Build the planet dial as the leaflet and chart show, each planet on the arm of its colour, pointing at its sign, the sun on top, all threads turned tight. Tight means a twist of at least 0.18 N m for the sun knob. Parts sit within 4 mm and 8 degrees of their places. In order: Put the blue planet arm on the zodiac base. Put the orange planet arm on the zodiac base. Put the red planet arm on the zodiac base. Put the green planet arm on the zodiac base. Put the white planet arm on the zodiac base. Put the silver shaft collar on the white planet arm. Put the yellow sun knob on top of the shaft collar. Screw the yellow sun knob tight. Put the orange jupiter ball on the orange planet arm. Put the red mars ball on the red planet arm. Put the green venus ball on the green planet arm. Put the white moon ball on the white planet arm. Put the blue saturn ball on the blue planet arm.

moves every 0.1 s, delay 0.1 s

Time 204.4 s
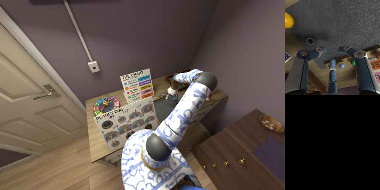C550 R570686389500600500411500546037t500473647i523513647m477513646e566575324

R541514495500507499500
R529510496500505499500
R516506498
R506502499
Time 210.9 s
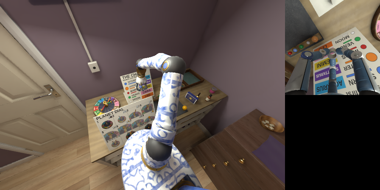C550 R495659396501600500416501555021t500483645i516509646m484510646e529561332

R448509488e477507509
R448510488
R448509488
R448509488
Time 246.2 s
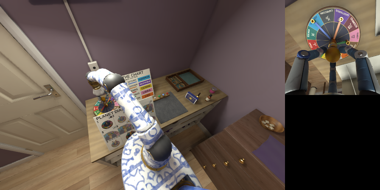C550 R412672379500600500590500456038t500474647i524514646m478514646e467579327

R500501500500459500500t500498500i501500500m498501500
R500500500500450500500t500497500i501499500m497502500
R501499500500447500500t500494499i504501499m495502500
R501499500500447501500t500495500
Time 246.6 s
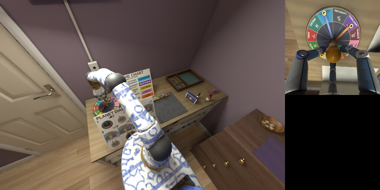C550 R412672379500600500600500509043t500471647i527516647m476515646e468579329

R501500501500447501500t500497500i503502500m497501501e510504511
R500500500500446500500i500501500
R500500500500446500500m499500500
R500500500500447501500m499500500
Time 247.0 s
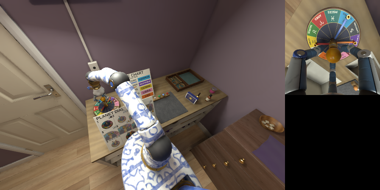C550 R412672379500600500564500577051t500467647i530517646m472517647e472581332

R501499501500447501500
R501499500500446500500
R500500500501446500500e508506509
R500500500500447501500
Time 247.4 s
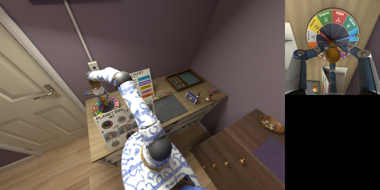C550 R412672379500600500491500600051t500467647i529517646m471517646e475582335

R501500501500447501500
R500500500500447500500
R500500499501446500500
R500499500500446500500
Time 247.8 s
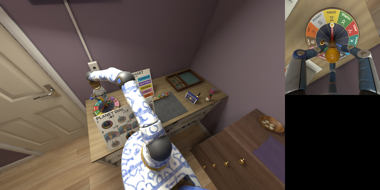C550 R412672379500600500417500556051t500467647i529517646m471517646e478585339

R501499500500447500500e507509508
R500500500500447501500
R500500501500447501500
R500500500501446500500
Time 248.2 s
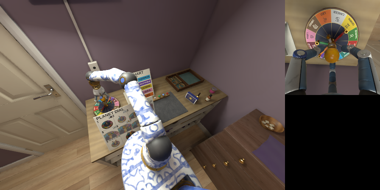C550 R412672379500600500400500491051t500467647i529517646m471517646e481588341

R500500500501446500500
R500499500500447500500
R501500500500447500500
R500500500500446501500e506509506
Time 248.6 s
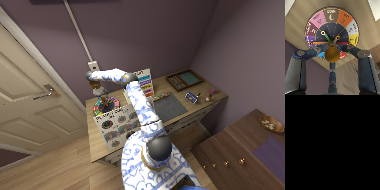C550 R412672379500600500444500417051t500467647i529517646m471517646e482591344

R500500500500446501500
R500500500501448501500t500503500i499499500m502499500
R500500500501455500500t500505500i497498500m504498500
R501499500500465500500
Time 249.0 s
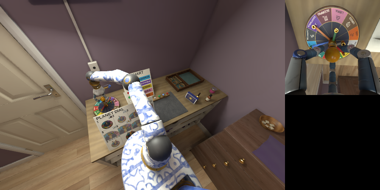C550 R412672379500600500517500401049t500468647i529517646m472516646e484593345

R500500500500481500500t500505500i497498500m504497500
R500500500t500505500i497498500m504497500
R500500499500499500500t500500499i497498501m504497500
R500500499500502500500t500499500i497498501m501500500
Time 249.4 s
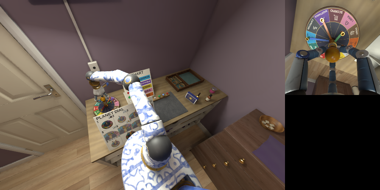C550 R412672379500600500540500409040t500473647i525515646m476514647e484594346

R500500500500513500500i496498501e502502501
R500499500500527500500i498499500m500501500
R500500500500540500500t500505498i493497497m507496497
R500500500500549500500t500509497i488494495m513492495
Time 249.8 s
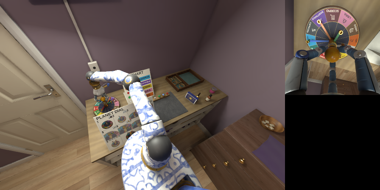C550 R412672379500600500522500403040t500471647i524513648m477514647e484594346

R500499500500553500500t500514495i482491491m517489492
R500499500499553500500i483491492
R500499499499553499500e496496496
R500499499499554499500
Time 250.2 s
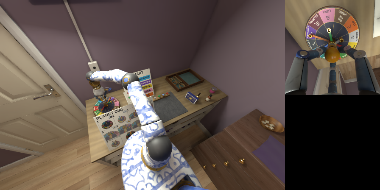C550 R412672379500600500451500413036t500473646i523512646m478513646e483591344

R500499499500554500500
R500499499500554500500
R500499499499554500500
R500499499499554500500e496494495
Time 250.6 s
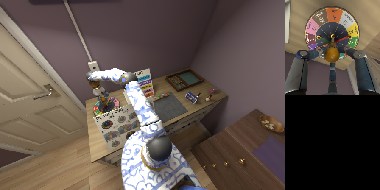C550 R412672379500600500401500484036t500473646i522512646m478513646e480587341

R500499499499553499500
R500499499499553499500
R500499498500553500500
R500499498500554500500e497494495
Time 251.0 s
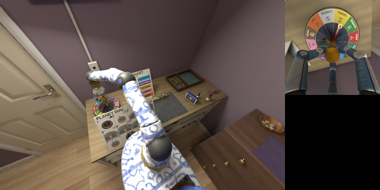C550 R412672379501600500418501558036t500473646i522513646m478513646e477585338

R500499498499554500500
R500499498499554500500
R499499498500553500500
R499499498500553500500
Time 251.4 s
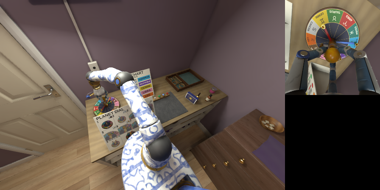C550 R412672379500600500484500599036t500474646i522513646m478514646e475583335

R499499498499554500500
R499499498499554500500
R499499498500553500500t500511495i485490492m517489492e494496494
R499499498500553500500
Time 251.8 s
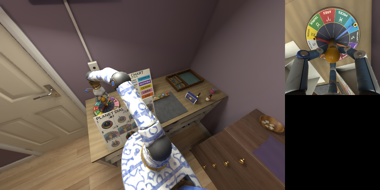C550 R412672379500600500550500586036t500474646i522513646m478514646e472581333

R499499498500554500500
R499499498499554500500
R498499498499553500500
R498499499500552500500
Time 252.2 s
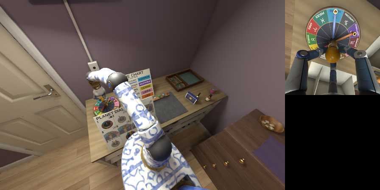C550 R412672379500600500597500525036t500474646i524513646m480515646e470580330

R499499499500545499500
R499499499500535500500e497499496
R499499499500520500500t500511496i482492493m514488493
hold
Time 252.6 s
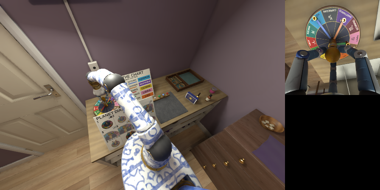C550 R412672379500600500591500458036t500474646i524512646m480515646e467579327

hold
hold
Rt500506498i490496497m507494497
R499500499500497500500t500501500i500500501m501500500
R499500499500486500500t500499500i501500500m499501500
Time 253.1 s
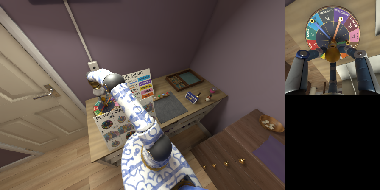C550 R412672379500600500589500455036t500473646i524512646m480514646e467579327

R499500499500473500500t500498500i501500500m499501500
R500500499500460501500t500498500i501500499m498501500
R500500500500451501500t500497500i501500499m498501500
R500499501500447501500t500496500i503501499m494502500
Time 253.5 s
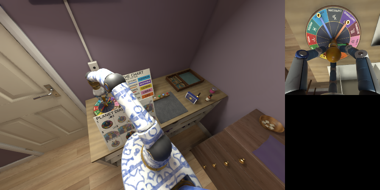C550 R412672379500600500600500499042t500471646i527515647m478516646e469579329

R500500500500446500500i503502499e509504510
R501500500501446500500i502502500m495501500
R501500501501447501500t500499500i500501500
R500500500500447501500
